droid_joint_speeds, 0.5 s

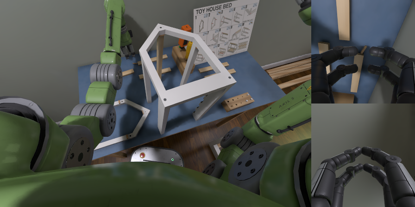R joints 37 -8 67 102 106 -67 -3, 469 -220 571, 66 56 50, -38 -33 87, 0, tips 19 -9 146, 18 4 146, -18 6 146, -18 -6 146. L joints 6 41 34 39 64 -150 -89, 657 244 91, 0 -4 -100, 83 56 -2, 17, tips 18 17 131, 18 -16 130, -18 -17 131, -18 16 131. Torso joints 565. Base. Camera 95 8 630, 43 6 -90, 13 -99 0

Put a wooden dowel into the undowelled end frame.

[0.00, 0.00, 0.00, 0.00, 0.00, 0.00, 0.00, 1.00, 0.000, 0.000, 0.000, 0.000, 0.000, 0.000, 0.000, 0.000, 0.000, 0.000, 0.000, 0.000, -0.06, 0.22, -0.43, 0.15, -0.26, 0.11, -0.95, 0.86, 0.000, 0.000, 0.000, 0.000, 0.000, 0.000, 0.000, 0.000, 0.000, 0.000, 0.000, 0.000, 0.000, 0.000, 0.000, 0.000]
